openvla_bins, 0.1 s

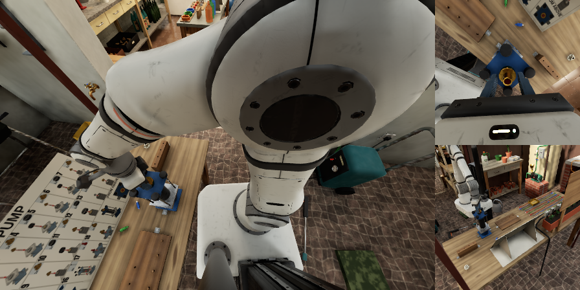R -252 123 498, 0 52 85, -64 -66 40, 45. Base. Camera 788, 0 -52 -85

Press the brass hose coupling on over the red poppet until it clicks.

128 126 125 128 128 128 104 128 128 128
